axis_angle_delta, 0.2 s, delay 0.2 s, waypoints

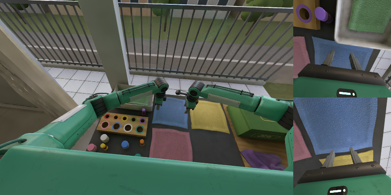R 562 -238 63, 0 0 -100, 100 -8 0, 50. L 575 -41 62, -1 -1 -100, 100 -8 -1, 50. Base. Head 5 52. Camera 130 5 721, 61 5 -79, 9 -100 0

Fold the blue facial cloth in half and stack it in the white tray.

right position: 0.2 -0.4 -3.1
left position: 0.3 -0.1 -3.1
base: 0.0 0.0 0.0
head: 0.5 0.0
